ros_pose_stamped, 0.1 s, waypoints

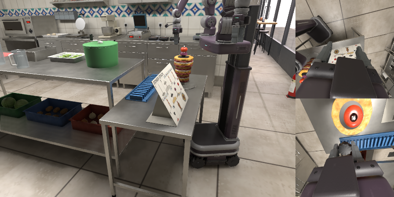R 323 -170 1066, -4 -4 -100, 35 94 -5, 40. L 126 478 1167, 2 10 -100, 71 70 8, 77. Base. Camera 651 1520 1328, -4 -91 -41, -100 5 -3
right_pose: {position: {x: 0.3231, y: -0.1703, z: 1.0664}, orientation: {x: -0.179, y: -0.984, z: 0.021, w: 0.015}}
right_gripper: {position: 0.0396}
left_pose: {position: {x: 0.1261, y: 0.4779, z: 1.1667}, orientation: {x: -0.382, y: -0.923, z: -0.049, w: 0.009}}
left_gripper: {position: 0.0773}
base: {forward: 0.0000, left: 0.0000, turn_left: 0.000}

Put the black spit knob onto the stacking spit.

right_pose: {position: {x: 0.2906, y: -0.1347, z: 1.0988}, orientation: {x: -0.044, y: -0.999, z: 0.007, w: 0.013}}
right_gripper: {position: 0.0301}
left_pose: {position: {x: 0.1264, y: 0.4777, z: 1.1667}, orientation: {x: -0.388, y: -0.920, z: -0.048, w: 0.009}}
base: {forward: -0.0002, left: -0.0009, turn_left: 0.001}
